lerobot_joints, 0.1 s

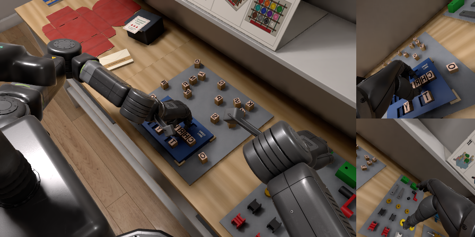R joints 132 59 -111 128 -103 74 -109, 434 -211 1032, 0 0 -100, 100 0 0, 96, tips 15 -12 123, 21 106 124, 4 106 125, -13 107 122, -28 104 102. L joints 70 48 -86 132 31 -87 85, 405 139 828, 0 -1 -100, -100 -2 0, 12, tips 14 -29 124, 16 -67 125, 7 -45 63, -10 -43 56, -22 -42 51. Torso joints 249. Base. Camera 115 -338 1612, 32 52 -79, 77 -63 -11
{"right_j1.pos": 131.5, "right_j2.pos": 58.5, "right_j3.pos": -111.0, "right_j4.pos": 128.0, "right_j5.pos": -103.2, "right_j6.pos": 73.7, "right_j7.pos": -108.7, "right_grip.pos": 100, "right_thumb_x.pos": 15.0, "right_thumb_y.pos": -12.0, "right_thumb_z.pos": 123.1, "right_index_x.pos": 21.1, "right_index_y.pos": 105.6, "right_index_z.pos": 124.2, "right_middle_x.pos": 4.0, "right_middle_y.pos": 106.3, "right_middle_z.pos": 125.3, "right_ring_x.pos": -12.5, "right_ring_y.pos": 106.7, "right_ring_z.pos": 121.6, "right_little_x.pos": -28.1, "right_little_y.pos": 104.4, "right_little_z.pos": 102.2, "left_j1.pos": 69.6, "left_j2.pos": 47.7, "left_j3.pos": -85.7, "left_j4.pos": 131.9, "left_j5.pos": 31.3, "left_j6.pos": -86.7, "left_j7.pos": 85.4, "left_grip.pos": 12, "left_thumb_x.pos": 14.3, "left_thumb_y.pos": -28.8, "left_thumb_z.pos": 123.9, "left_index_x.pos": 16.2, "left_index_y.pos": -66.7, "left_index_z.pos": 125.3, "left_middle_x.pos": 6.7, "left_middle_y.pos": -44.8, "left_middle_z.pos": 63.0, "left_ring_x.pos": -10.2, "left_ring_y.pos": -42.6, "left_ring_z.pos": 56.0, "left_little_x.pos": -22.3, "left_little_y.pos": -41.9, "left_little_z.pos": 50.9, "t1.pos": 249.0, "forward.pos": 0.0, "left.pos": 0.0, "turn_left.pos": 0.0}

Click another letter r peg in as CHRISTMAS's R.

{"right_j1.pos": 131.5, "right_j2.pos": 58.5, "right_j3.pos": -111.0, "right_j4.pos": 127.9, "right_j5.pos": -103.2, "right_j6.pos": 73.6, "right_j7.pos": -108.7, "right_grip.pos": 100, "right_thumb_x.pos": 14.9, "right_thumb_y.pos": -12.0, "right_thumb_z.pos": 123.1, "right_index_x.pos": 21.1, "right_index_y.pos": 105.6, "right_index_z.pos": 124.3, "right_middle_x.pos": 3.9, "right_middle_y.pos": 106.3, "right_middle_z.pos": 125.3, "right_ring_x.pos": -12.6, "right_ring_y.pos": 106.7, "right_ring_z.pos": 121.6, "right_little_x.pos": -28.2, "right_little_y.pos": 104.3, "right_little_z.pos": 102.2, "left_j1.pos": 71.5, "left_j2.pos": 46.8, "left_j3.pos": -83.5, "left_j4.pos": 131.6, "left_j5.pos": 34.5, "left_j6.pos": -89.6, "left_j7.pos": 85.9, "left_grip.pos": 14, "left_thumb_x.pos": 15.3, "left_thumb_y.pos": -26.8, "left_thumb_z.pos": 123.9, "left_index_x.pos": 16.0, "left_index_y.pos": -68.3, "left_index_z.pos": 124.5, "left_middle_x.pos": 6.7, "left_middle_y.pos": -43.8, "left_middle_z.pos": 66.0, "left_ring_x.pos": -10.2, "left_ring_y.pos": -41.7, "left_ring_z.pos": 58.0, "left_little_x.pos": -21.3, "left_little_y.pos": -40.9, "left_little_z.pos": 52.9, "t1.pos": 249.1, "forward.pos": 0.0, "left.pos": 0.0, "turn_left.pos": 0.0}
